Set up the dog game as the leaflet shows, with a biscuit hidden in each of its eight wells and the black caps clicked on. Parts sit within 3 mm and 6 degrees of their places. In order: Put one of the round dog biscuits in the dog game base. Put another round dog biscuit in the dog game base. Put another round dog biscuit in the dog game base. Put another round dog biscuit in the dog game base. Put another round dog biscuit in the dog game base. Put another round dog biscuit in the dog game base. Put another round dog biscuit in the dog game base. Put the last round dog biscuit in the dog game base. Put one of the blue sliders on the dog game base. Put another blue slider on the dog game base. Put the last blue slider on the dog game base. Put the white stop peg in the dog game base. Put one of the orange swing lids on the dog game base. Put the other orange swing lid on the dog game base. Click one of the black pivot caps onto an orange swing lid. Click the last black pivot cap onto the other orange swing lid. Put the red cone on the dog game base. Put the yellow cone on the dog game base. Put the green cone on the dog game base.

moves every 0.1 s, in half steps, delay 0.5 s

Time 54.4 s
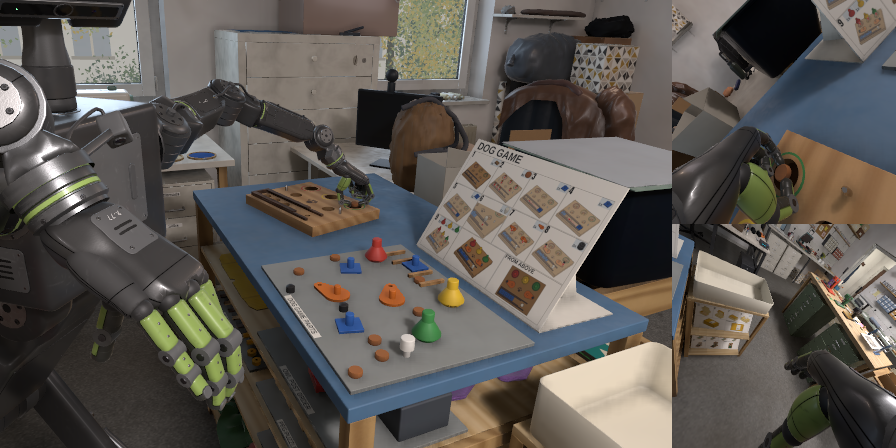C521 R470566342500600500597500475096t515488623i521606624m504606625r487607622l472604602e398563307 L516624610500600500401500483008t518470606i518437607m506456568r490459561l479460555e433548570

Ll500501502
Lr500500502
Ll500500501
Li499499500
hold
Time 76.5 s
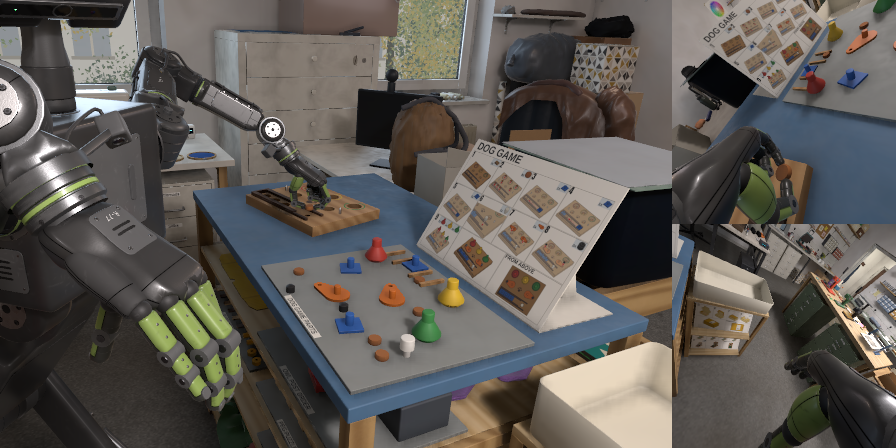C521 R469566342500600500597500475096t515488623i521606624m504606625r487607622l472604602e398563307 L484614578500600500400500507008t518471606i518438607m507457568r490459561l478459555e395533565

L469508549502488499500
L485512526502494499500
L495508510
hold
hold
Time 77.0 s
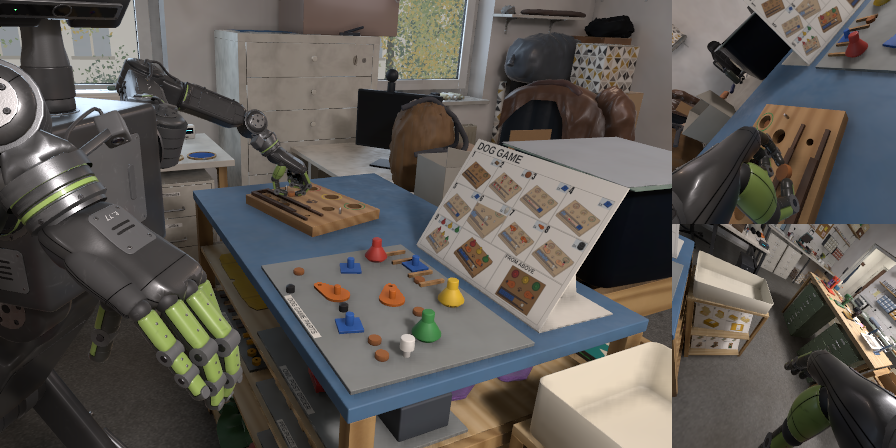C521 R469566342500600500597500475096t515488623i521606624m504606625r487607622l472604602e398563307 L471614600500600500401500489008t518471606i518438607m507457568r490459561l478459555e388538564

hold
hold
L501498497500498500500
L505498494
hold
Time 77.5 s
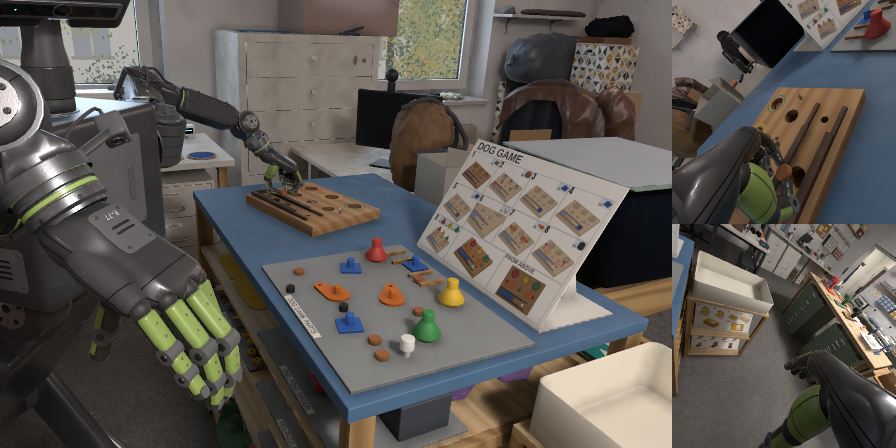C521 R469566342500600500597500475096t515488623i521606624m504606625r487607622l472604602e398563307 L466617608500600500401500483008t518471606i518438607m507457568r490459561l478459555e387541564

hold
hold
L500508500
L500518500
L500520500
L500516500t499499500
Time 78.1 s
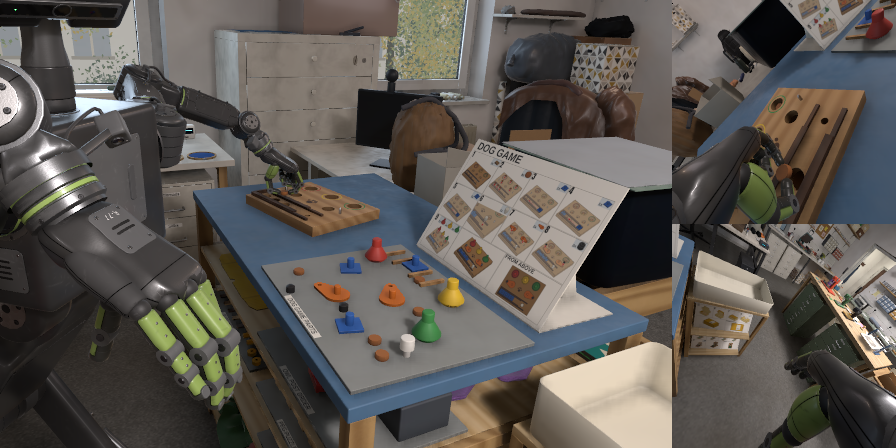C521 R469566342500600500597500475096t515488623i521606624m504606625r487607622l472604602e399563307 L467617607500600500402500483008t518471606i518438607m507457568r490459561l478459555e387540564

L502508499t500499500i500501500
Lt500501500i500499500
Lt500504500i500497500
Lt500505500i500496500
hold
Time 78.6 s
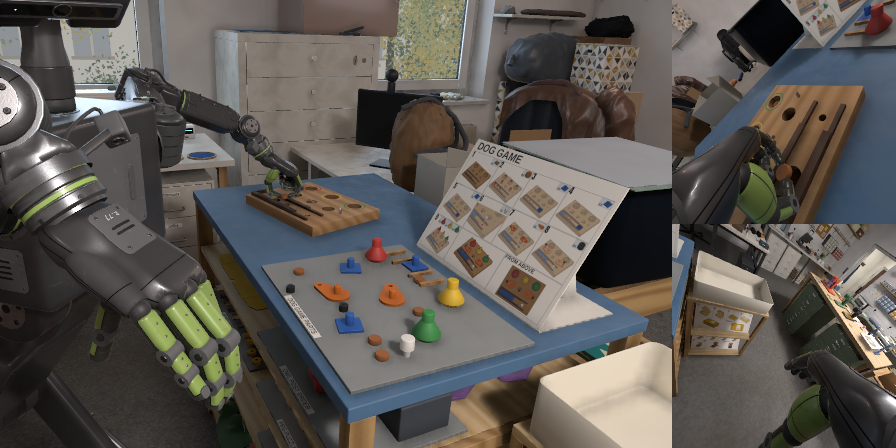C521 R469566342500600500597500475096t515488623i521606624m504606625r487607622l472604602e398563307 L466620607500600500402500483008t518471606i518438607m507457568r490459561l478459555e388543564

Lt499501500i499496500m500500503r500500502l500500502
Lm500500504l500501503
Lm500500505
Lr500500502l501501503
Ll500500501
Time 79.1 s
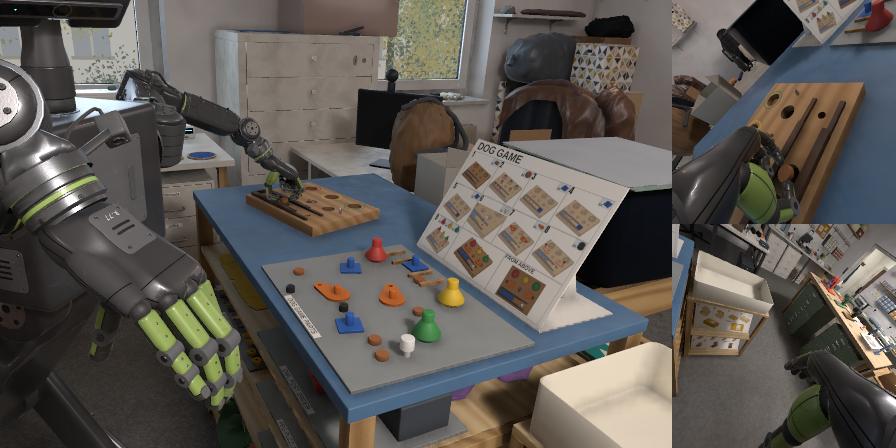C521 R469566342500600500597500475096t515488623i521606624m504606625r487607622l472604602e398563307 L466621607500600500402500483014t518475606i518434608m507457568r490459561l478459555e388543564

Lm500500501r499500502l500500501
hold
L501494497r500501501
L501478497r500501501
L499456498
